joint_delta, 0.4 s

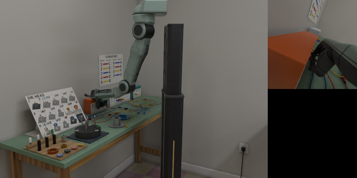R joints 37 15 65 -61 -63 107, 444 -486 43, 12 -44 -89, -45 -82 34, 0, tips 21 42 128, 25 67 131, 8 54 76, -14 52 67. Torso joints 827. Base. Camera 132 1633 586, 1 -98 -18, -100 -1 0

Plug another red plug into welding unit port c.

R499523467497507509500t506525485i506475482m500500501r500500501 B500500500
